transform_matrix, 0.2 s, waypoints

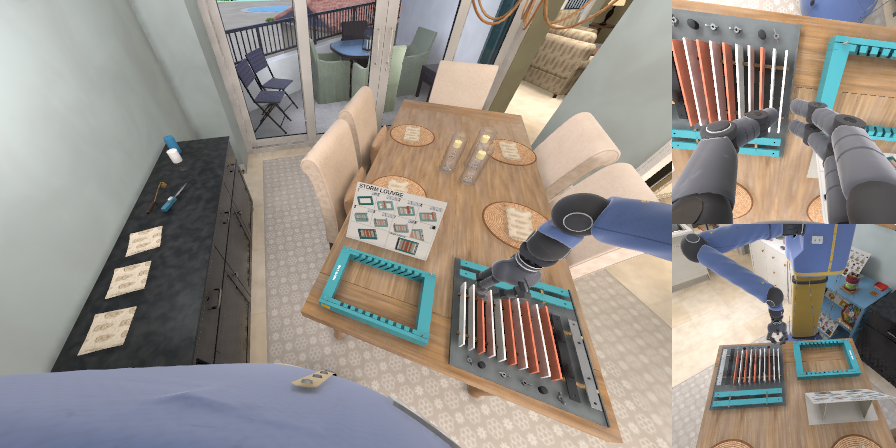R 596 -338 269, -2 -1 -100, -3 100 0, 13, tips 0 -19 177, 15 17 178, -15 17 178. Base. Camera 130 19 974, 61 23 -76, 35 -94 -1
matrix: -0.999 -0.032 -0.017 0.596 -0.032 0.999 -0.005 -0.338 0.017 -0.004 -1.000 0.269; gripper: 0.013; thumb: 0.000 -0.019 0.177; index: 0.015 0.017 0.178; middle: -0.015 0.017 0.178
base: 0.000 0.000 0.000

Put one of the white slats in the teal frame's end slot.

matrix: -1.000 -0.023 -0.010 0.578 -0.023 1.000 -0.001 -0.336 0.010 0.000 -1.000 0.246; index: 0.015 0.017 0.179; middle: -0.015 0.017 0.179
